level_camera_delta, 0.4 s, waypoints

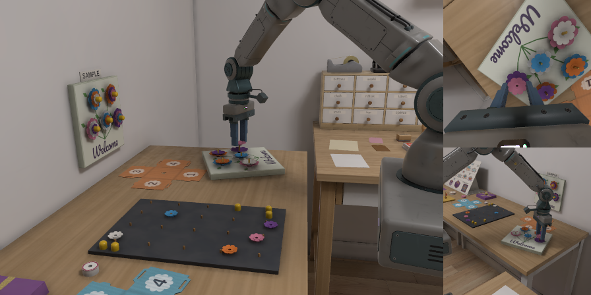R 48 315 1143, 0 100 1, -58 1 -81, 39. Base. Camera 1175, -1 28 96, 100 2 0

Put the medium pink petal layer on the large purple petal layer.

R499505500500500500499 B500500500
